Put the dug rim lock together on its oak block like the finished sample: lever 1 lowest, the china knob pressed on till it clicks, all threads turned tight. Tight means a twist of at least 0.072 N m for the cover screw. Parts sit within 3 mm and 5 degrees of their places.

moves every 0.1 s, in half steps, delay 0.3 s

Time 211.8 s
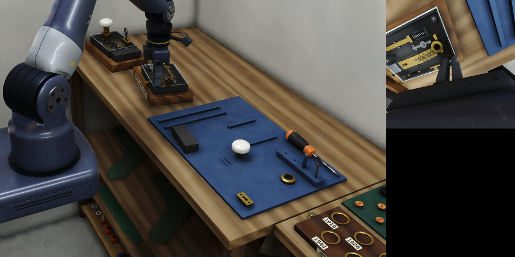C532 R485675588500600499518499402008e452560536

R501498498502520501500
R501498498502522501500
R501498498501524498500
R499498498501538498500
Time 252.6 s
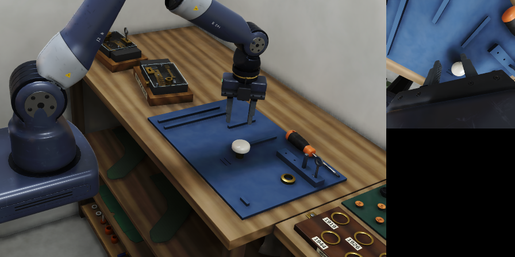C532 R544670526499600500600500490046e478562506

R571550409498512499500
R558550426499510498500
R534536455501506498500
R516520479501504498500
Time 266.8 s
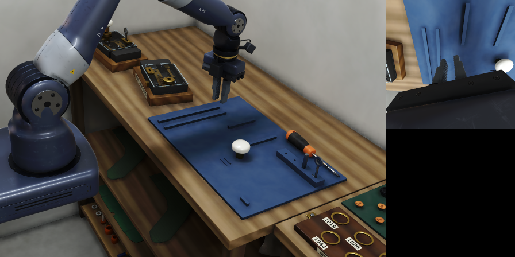C532 R533668553498600499575501433018e473562518

R591500404498516499500
R591500404499518498500
R591498404501518498500
R588500407501516498500
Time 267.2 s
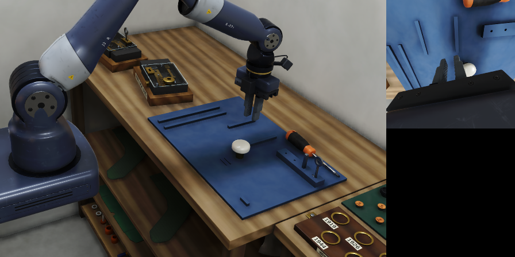C532 R553669531499600500565501424018e484568509

R575504420501514498500
R560508435499512498500
R537512460498508499500
R518512480
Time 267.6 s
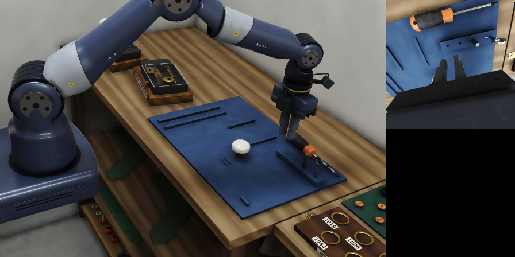C532 R573669510499600500555501416018e496578499

R504506493
R499500498501500498500
hold
hold
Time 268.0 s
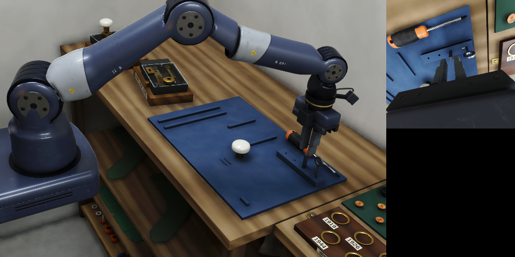C532 R582671500499600500549500413018e502587495

hold
hold
R497498503
hold
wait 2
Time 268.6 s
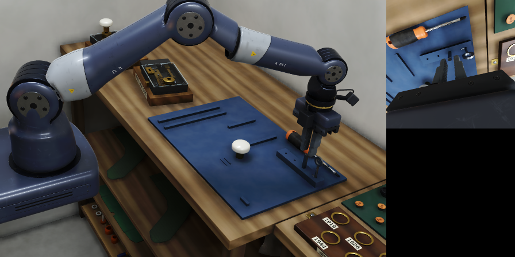C532 R582672500499600500549500413018e502587495

R498510499
R498522499
R496524499
R498518499
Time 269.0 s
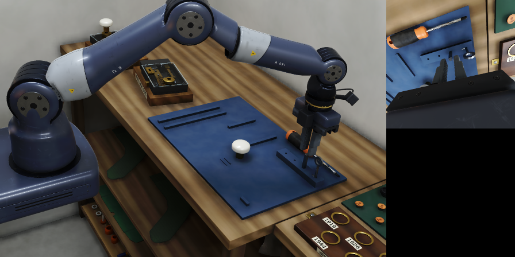C532 R582672500500600500549500413018e502587495

R498510499
R498506499
hold
hold
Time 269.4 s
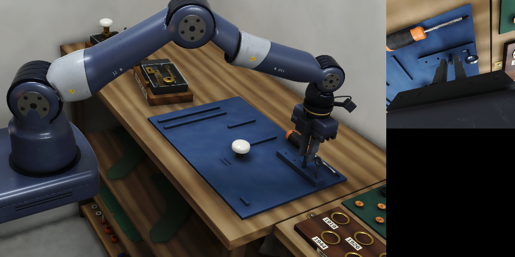C532 R582677501499600500549500413018e503589495

R498498499500500500482
hold
hold
hold
hold
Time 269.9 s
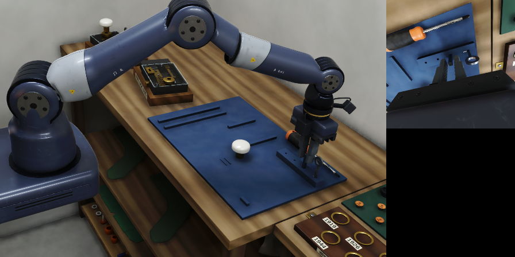C532 R582677500499600500549500413017e503589495

hold
R500488500
R498476499
R493450504
R484428514
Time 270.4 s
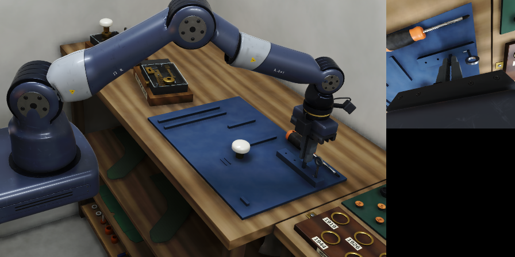C532 R582677501499600500549500413007e503589495

R464422536500502500500
R441432559500504500500
R422458579500506500500
R410482590500506500500
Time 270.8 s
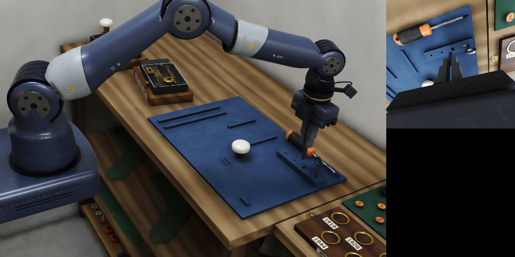C532 R580665503500600500549500413007e500584496

R404494597500506500500
R404496597500506500500
R405498595501506502500
R404498597501506502500
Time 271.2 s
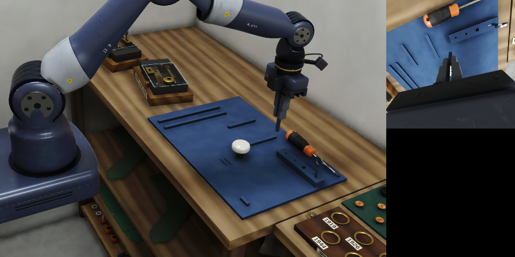C532 R562658521500600499545499411007e488570503

R405498595500506500500
R403498597500506500500
R405498595502506501500
R405498595502506501500
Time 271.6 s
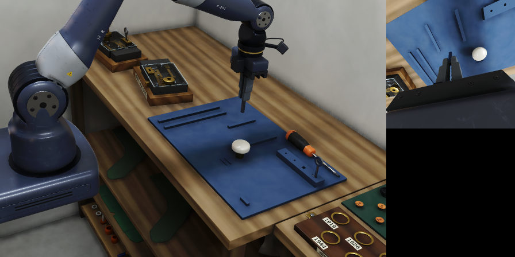C532 R542658543500600499541499409007e475561511

R405500595502506501500
R404498597502506501500
R405498595499506502500
R408500592499506502500
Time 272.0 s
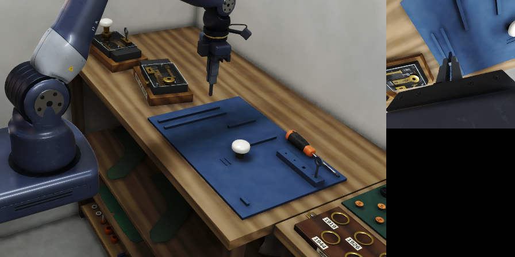C532 R521658565500600499537499407007e464557519

R419504580
R435506566502504501500
R460512541
R481514518
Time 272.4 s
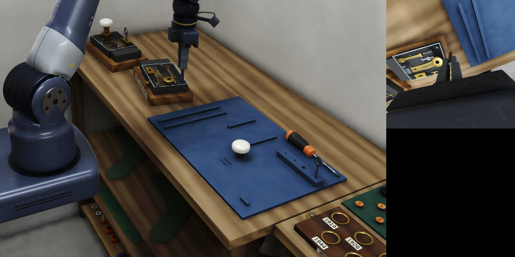C532 R501658586500600499533499405007e456558529

R493506504
hold
hold
hold
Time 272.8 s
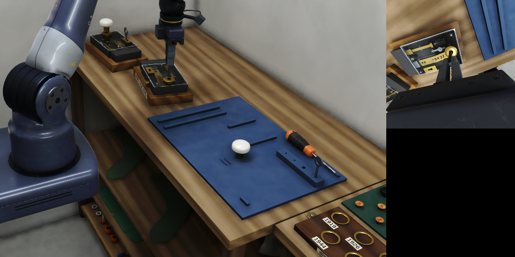C532 R493661595500600499531499405007e453560534

hold
R501500496
R503500495
hold
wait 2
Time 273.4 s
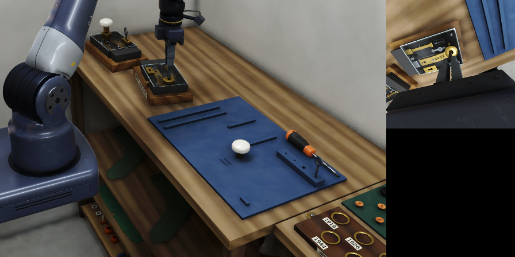C532 R493661594500600499531499405007e453560534

hold
R499502498
R497504497
R499504498
R499504498
R501504498
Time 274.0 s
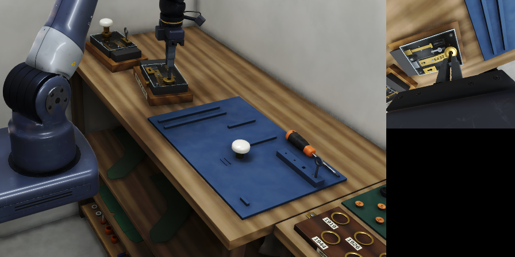C532 R494662594500600499531499405007e453560534

R499506498
R501508498
R501508498
R501508498
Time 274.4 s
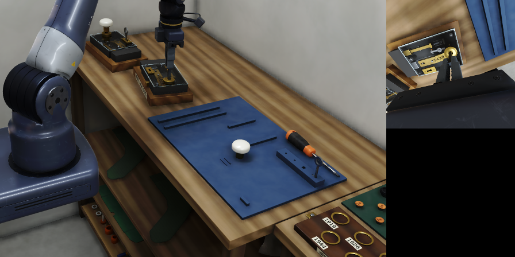C532 R493663594500600499531499405007e453560535

R499508498
R499506498
R499504498
R501504498
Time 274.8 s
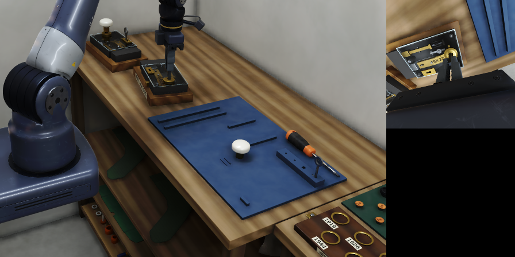C532 R494665594500600499531499405007e454561536

R501504498
R501506498
R499508496
R499510496
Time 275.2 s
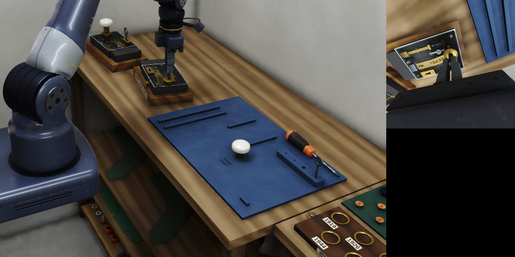C532 R493667594500600499531499405007e454561536

R499510498
R501510498
R501508498
R501504498
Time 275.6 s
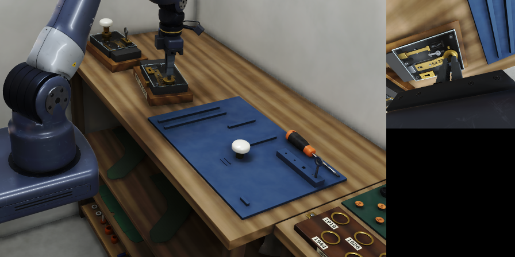C532 R493669594500600499531500405007e455562537

R499502498
hold
R499500498
hold
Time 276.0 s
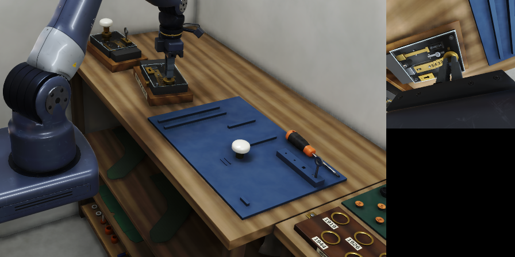C532 R494671594500600499531499405007e455563538

hold
R501500498500500500510
R501500498500500500506
hold
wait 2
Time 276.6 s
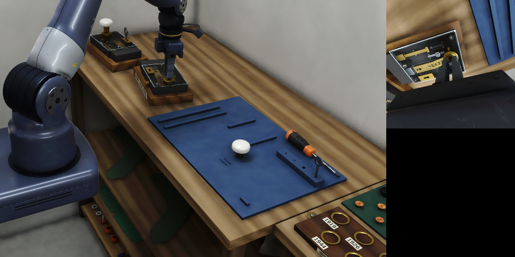C532 R493671594500600499531499405014e455563538

hold
R499488496
R499476496
R502466492
R508466484500500500540
R525478461500498500540
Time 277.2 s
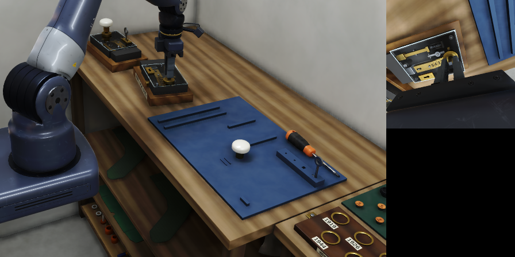C532 R493669594500600499531499405013e455563537

R539492438500494500539
R553498415500494500500
R564498397500492500500
R570498388500492500500
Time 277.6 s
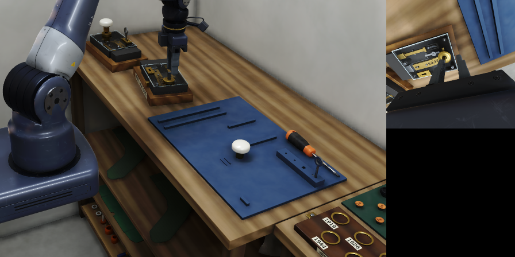C532 R497664588500600499532499405032e455560533

R571498386500492500500
R571498386500492500500
R571498386500492500500
R570500388498492499500
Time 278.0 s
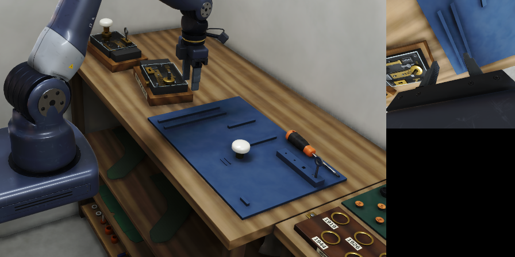C532 R511664566500600500538500407058e459556523

R571504386498492499500
R568516390499492498500
R568528392499492498500
R560538406500492500500
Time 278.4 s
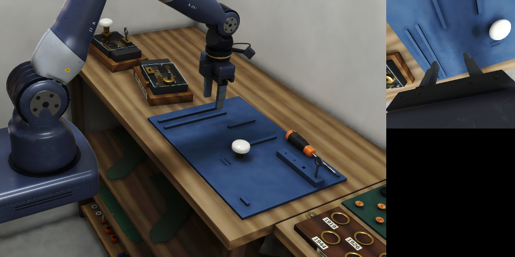C532 R526664541499600500544500410058e465555512

R546542425500494500500
R528532456
R514518479
R504506491
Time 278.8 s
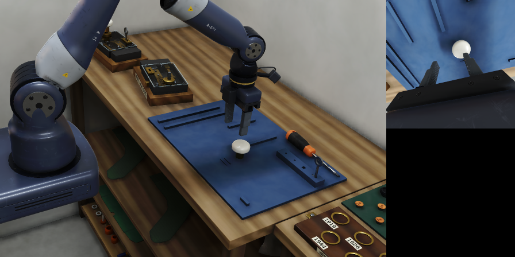C532 R540671519499600500549501413058e475559503

hold
hold
hold
hold
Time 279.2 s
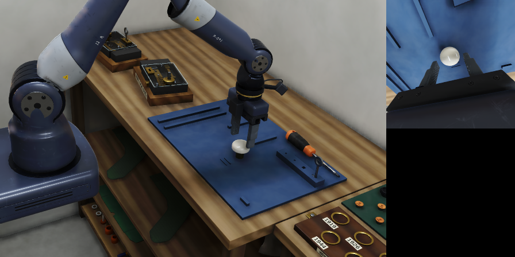C532 R543675515499600500549500413058e480562501

hold
R497500503
hold
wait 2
R499512498
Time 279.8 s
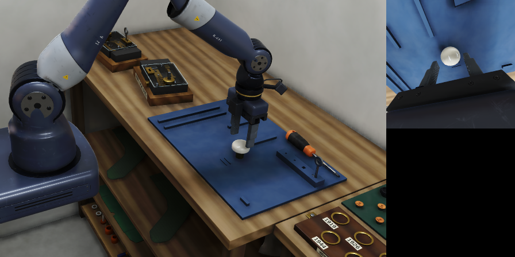C532 R542675515500600500549500413058e480562501

R501524498
R501528498
R499522498
R498518499
R498514499
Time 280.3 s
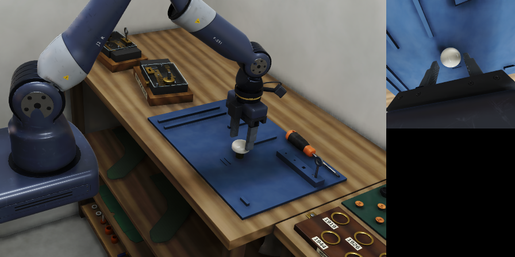C532 R543678515499600500549500413058e481563502

R498510499500498500500
R499506498
hold
hold
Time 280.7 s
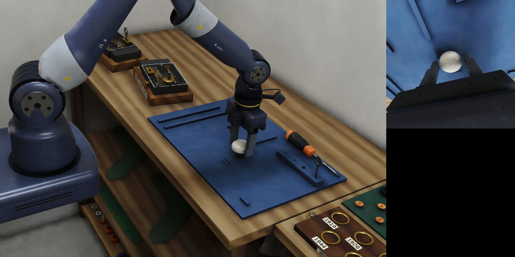C532 R543682515499600500549500413058e483565502

R498498499500500500460
R498500499500500500460
R500500500500500500460
R500500500500500500460
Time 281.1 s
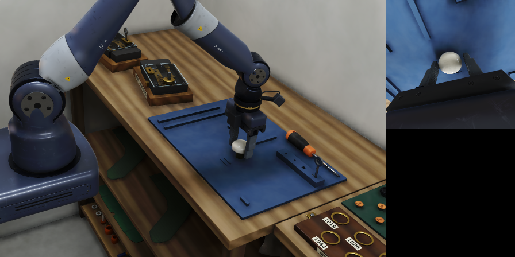C532 R543683515499600500550500413058e484566502

R500500500500500500490
R498500499501500498490
R498500499501500498490
hold
hold
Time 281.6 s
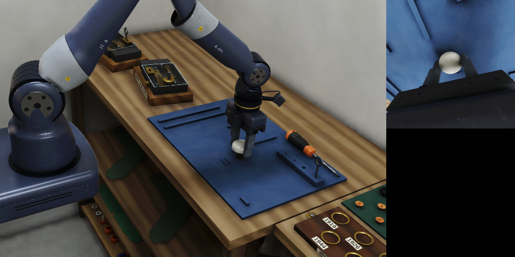C532 R543683515499600500550500413047e484566502

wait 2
R498492499
R498480501
R494454509
R487430519500498500500
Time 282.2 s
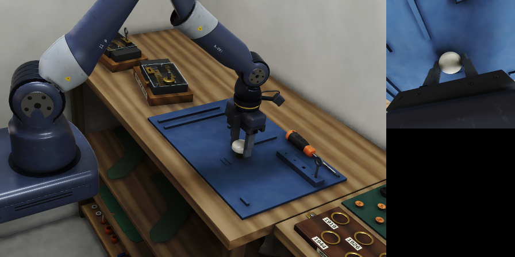C532 R543683515500600500550500413047e484566502

R470416544500494500500
R455416569500492500500
R441428590500490500500
R434448601499488502500
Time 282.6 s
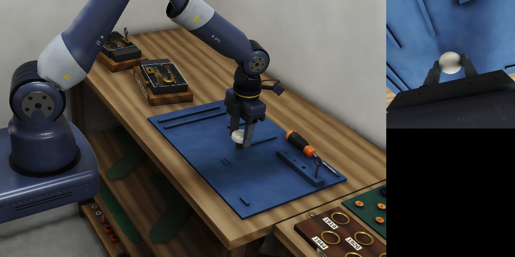C532 R541674517500600500550500414047e478561502

R431470608500486500500
R429488607502486501500
R429498606502488501500
R431500606502488501500
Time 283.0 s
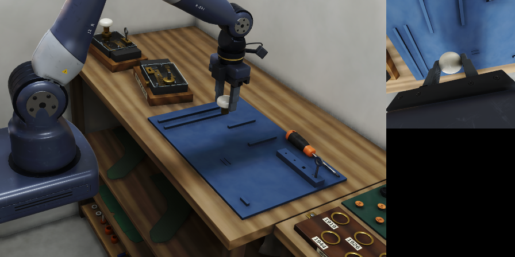C532 R530659536500600499557499418047e465554508

R431500608502488501500
R429500607500486500500
R429500606500486500500
R432500602502488501500
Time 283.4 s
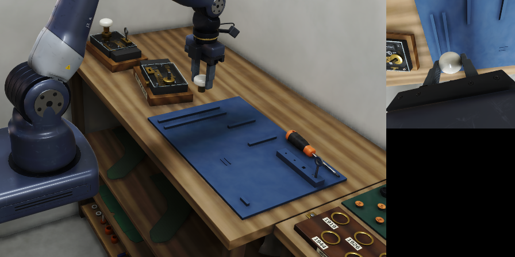C532 R515657560500600499565499424047e459553517

R445504585502490501500
R456510567502492501500
R472512542
R487512519500498500500
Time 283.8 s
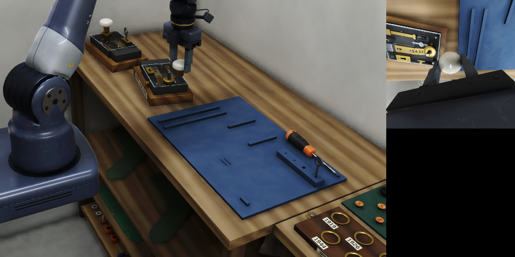C532 R500658584501600499572499430047e454556527

R497508503
hold
hold
hold
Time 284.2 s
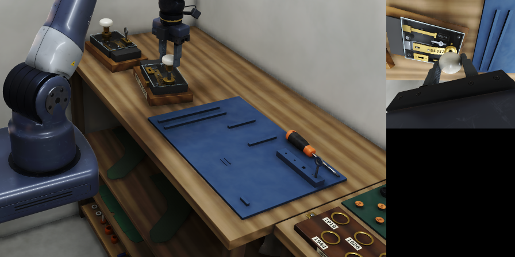C532 R493660594501600499574499433047e453559534

hold
hold
R501496496
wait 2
R499498496
hold
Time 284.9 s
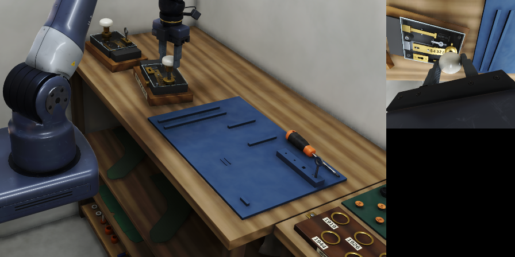C532 R494661594501600499575499433047e453560534

hold
R499500498
R499504498
R499504498502498501500
R501504498
R501502498
R501504498
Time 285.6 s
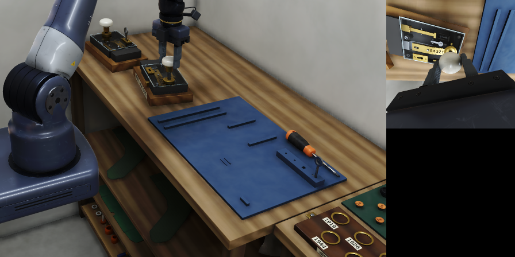C532 R493661594501600499574499433047e453560534

R499506498
R499508498
R499508498
R501508496
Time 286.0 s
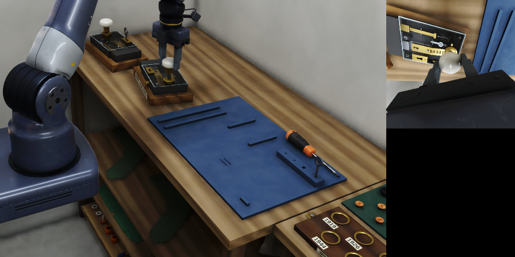C532 R494662594500600500575500434047e453560534

R501508496
R499506498
R499502498
R499500498
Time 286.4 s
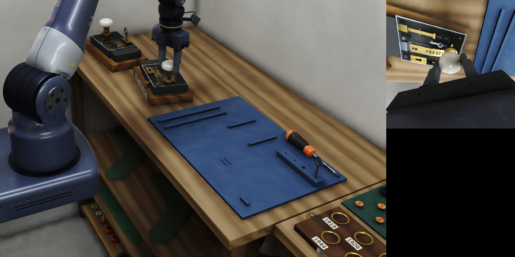C532 R493665594500600500575500434047e454561535

R501500498
hold
hold
R501502498
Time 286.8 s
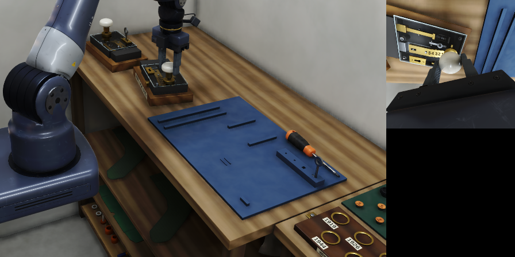C532 R493666594500600500575500434047e454561536

R501508498
R499512498
R499518498
R499522496
R499522496498502501500
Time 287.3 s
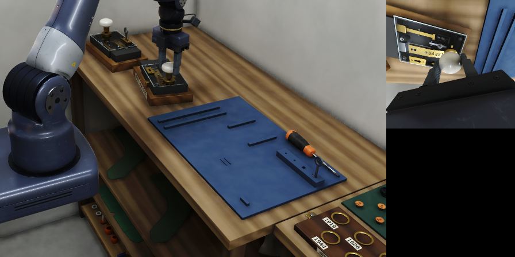C532 R494666594500600500575500434047e454561536

R499524496
R499522496
R499518496
R499512496
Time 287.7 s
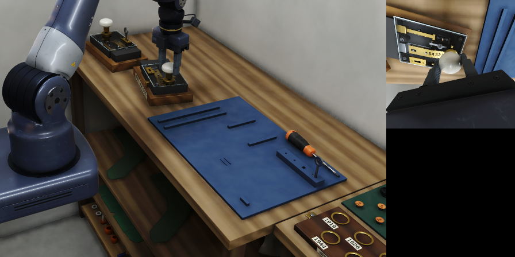C532 R494666594501600500575500433047e454561536

R499504496
R499500496
R499498496
hold
hold
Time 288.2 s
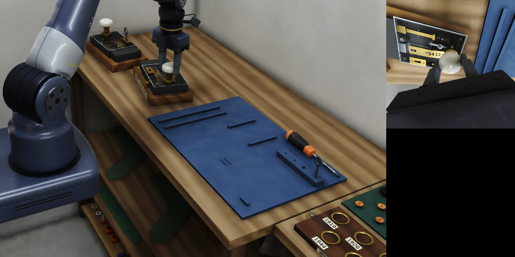C532 R494666594500600500575500433047e454561536

R499498498500500500510
R499498498500500500506
hold
hold
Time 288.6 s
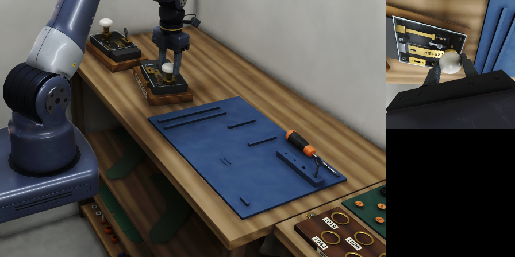C532 R494666594500600499574499433047e454561536

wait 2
R501490498
R501478498
R501462496
R502454494500498500500
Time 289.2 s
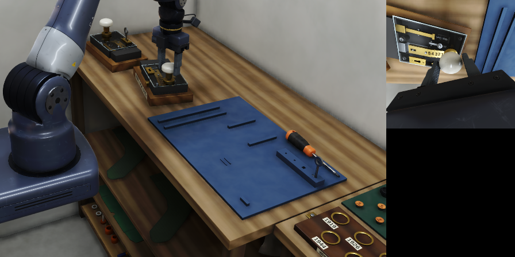C532 R493666594500600499574499433053e454561536

R510466484500494500500
R524482471500490500461
R546494450500484500500
R564498430500476500500
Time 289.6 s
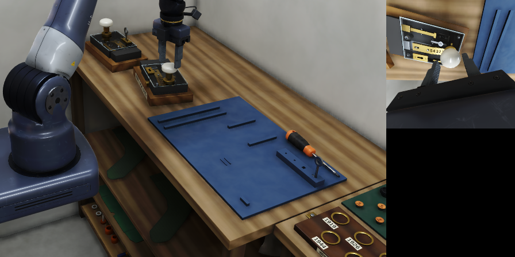C532 R494659594500600499575499434053e453559533

R578498413499470502500
R584498406499468502500
R587500405498468499500
R587500403498466499500
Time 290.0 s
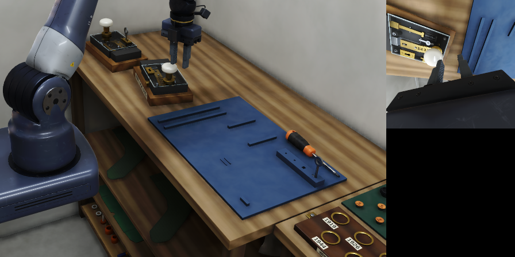C532 R503657584500600499583500444029e456557528

R586500407498466499500
R586498407498468499500
R587498405498468499500
R587500405498466499500
